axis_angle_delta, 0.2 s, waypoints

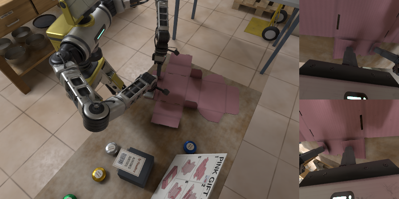R 382 -66 24, -1 42 -91, 3 -91 -42, 0. L 379 66 24, 1 -42 -91, 2 -91 42, 0. Base. Camera 552 -661 846, -17 54 -82, 96 27 -2

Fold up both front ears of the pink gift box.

right position: 0.0 -0.7 2.0; rotation: -0.05 0.12 -0.99 4.2
left position: 0.7 1.8 5.4; rotation: 0.07 0.33 0.94 8.4
base: 0.0 0.0 0.0
